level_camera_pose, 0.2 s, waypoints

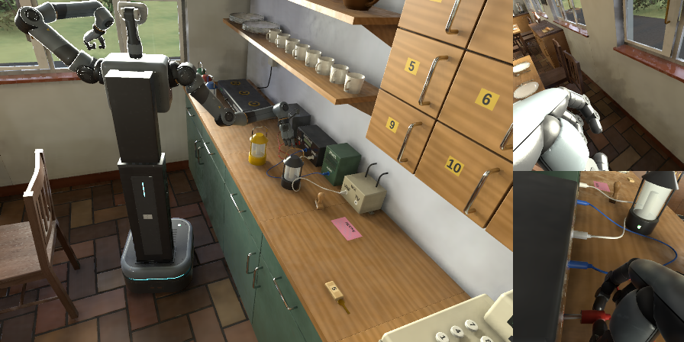R 281 961 1676, 36 93 10, -3 12 -99, 2, tips 16 32 107, 25 56 109, 6 45 64, -14 43 56. L -838 548 1883, 1 91 41, 99 -7 14, 13, tips 17 -26 107, 26 -67 109, 6 -44 75, -13 -40 67. Base. Camera 1892, 4 57 82, 100 -7 0
R570740669536593510497512401002t500500500i500500500m500500500r500500500 L290637721501591541599493514013t500500500i500500500m500500500r500500500 B500500500

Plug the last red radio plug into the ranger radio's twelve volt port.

R571740670536593511497512401000t503509496i499492496r500499500 L291637721501591541599493514013t500501501i500499500m500500501r500499500
